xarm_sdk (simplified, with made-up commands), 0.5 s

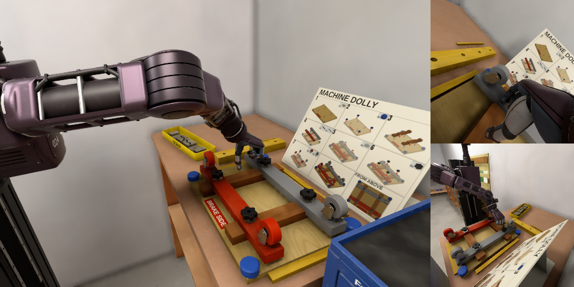R 596 -55 72, 0 0 -100, 99 16 0, 37, tips 13 4 104, 14 71 106, 5 37 62, -8 34 55, -18 33 50. Base. Camera 288 -640 435, 30 86 -41, 93 -36 -7
arm.set_servo_cartesian([595.9, -54.9, 72.3, 179.9, 0.0, 98.9])
arm.set_gripper_position(387)
arm.move_thumb(12.7, 4.3, 104.4)
arm.move_index(13.6, 70.7, 106.2)
arm.move_middle(5.5, 36.6, 62.1)
arm.move_ring(-8.3, 33.5, 55.3)
arm.move_little(-17.7, 33.3, 49.8)
base.move(0.0, 0.0, 0.0)

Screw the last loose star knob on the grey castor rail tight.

arm.set_servo_cartesian([601.4, -50.1, 71.9, 179.9, -0.1, 98.9])
arm.set_gripper_position(445)
arm.move_thumb(12.0, 3.7, 104.2)
arm.move_index(12.5, 83.0, 104.0)
arm.move_middle(5.5, 36.6, 62.2)
arm.move_little(-17.5, 33.3, 49.9)
base.move(0.2, 0.1, 0.0)
